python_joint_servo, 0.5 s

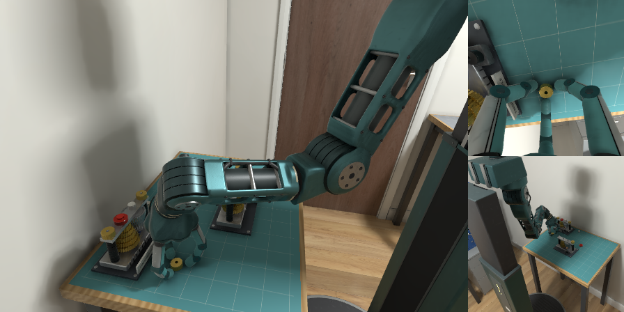R joints -31 15 84 -38 -86 -111, 467 152 16, 0 0 -100, -76 65 0, 35, tips 0 -25 153, 22 13 153, -22 13 153. Torso joints 723. Base. Camera 287 497 461, 16 -87 -47, -98 -20 3
arm.servo_j([-0.537, 0.268, 1.470, -0.657, -1.494, -1.931])
arm.gripper.move(0.035)
arm.move_thumb(0.000, -0.025, 0.153)
arm.move_index(0.022, 0.013, 0.153)
arm.move_middle(-0.022, 0.013, 0.153)
torso.move(0.723)
base.move(0.000, 0.000, 0.000)

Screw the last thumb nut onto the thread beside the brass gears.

arm.servo_j([-0.537, 0.270, 1.459, -0.657, -1.488, -1.926])
arm.gripper.move(0.024)
arm.move_thumb(0.000, -0.020, 0.153)
arm.move_index(0.017, 0.010, 0.153)
arm.move_middle(-0.018, 0.010, 0.153)
